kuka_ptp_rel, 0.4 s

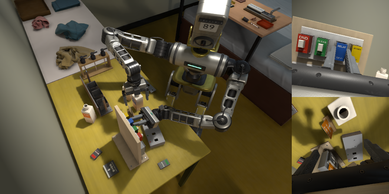R joints 130 66 -119 127 -75 78 -166, 361 -232 168, 13 12 -99, -68 73 0, 110. L joints 70 3 -99 88 -50 -62 114, 513 -176 210, 77 -53 36, -56 -83 -1, 23. Torso joints 327. Base. Camera 907 71 995, -56 -25 -79, -41 91 0

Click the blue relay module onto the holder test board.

R: PTP_REL {A1 -0.35, A2 0.18, A3 -0.20, A4 -0.58, A5 -0.07, A6 -0.16, A7 -0.74}
L: PTP_REL {A1 0.26, A2 -2.92, A3 0.87, A4 -6.28, A5 -0.29, A6 3.03, A7 2.19}
L: GRIP(0.0)
SET_base({forward -0.3, left 0.3, turn_left 0.05})
